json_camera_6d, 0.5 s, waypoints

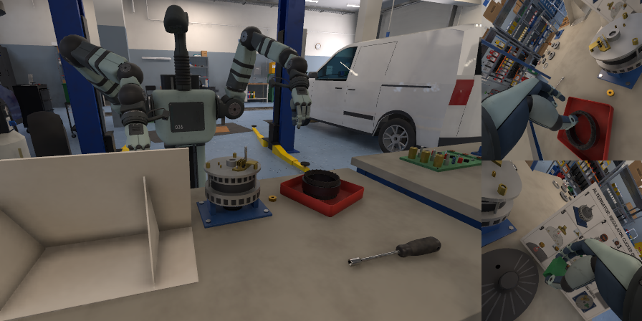R -249 20 636, 0 95 32, 36 30 -89, 34, tips 13 15 104, 20 62 105, 5 61 105, -8 36 47. L 181 -119 785, -2 95 32, -6 -32 95, 22, tips 12 -15 105, 12 -63 105, 5 -36 62, -8 -34 55. Base. Camera 384, 1 -95 -33
{"right": {"position": [-0.249, 0.020, 0.636], "rotation": [0.934, -0.118, 0.338, 0.358, 0.297, -0.885], "gripper": 0.034, "thumb": [0.013, 0.015, 0.104], "index": [0.020, 0.062, 0.105], "middle": [0.005, 0.061, 0.105], "ring": [-0.008, 0.036, 0.047]}, "left": {"position": [0.181, -0.119, 0.785], "rotation": [-0.998, 0.001, -0.065, -0.061, -0.320, 0.945], "gripper": 0.022, "thumb": [0.012, -0.015, 0.105], "index": [0.012, -0.063, 0.105], "middle": [0.005, -0.036, 0.062], "ring": [-0.008, -0.034, 0.055]}, "base": [0.000, 0.000, 0.000]}

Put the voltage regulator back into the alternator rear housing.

{"right": {"position": [-0.151, -0.039, 0.643], "rotation": [0.937, -0.121, 0.327, 0.349, 0.295, -0.890], "gripper": 0.019, "thumb": [0.016, 0.049, 0.093], "index": [0.018, 0.045, 0.101], "middle": [0.005, 0.044, 0.099], "ring": [-0.008, 0.035, 0.047]}, "left": {"position": [0.181, -0.119, 0.785], "rotation": [-0.998, -0.001, -0.067, -0.063, -0.319, 0.946], "gripper": 0.022, "thumb": [0.012, -0.014, 0.104], "index": [0.012, -0.063, 0.105], "middle": [0.005, -0.037, 0.062], "ring": [-0.008, -0.034, 0.054]}, "base": [0.000, 0.000, 0.000]}
